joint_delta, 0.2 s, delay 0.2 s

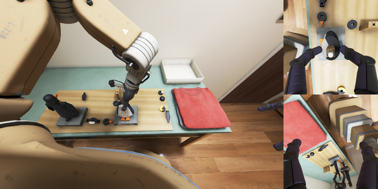R joints 135 54 -116 108 -83 40 -26, 333 -319 1064, -10 26 -96, -97 17 15, 126, tips 0 -74 146, 0 74 147. L joints 122 3 -125 111 -68 29 29, 308 202 946, -13 33 -94, 93 36 0, 37, tips 0 27 146, 0 -26 146. Torso joints 496. Base. Head 20 52. Camera 92 24 1358, 58 21 -79, 34 -94 0

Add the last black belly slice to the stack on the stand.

L498500500500501497501485t500492498i500512497 B500500500 E499500
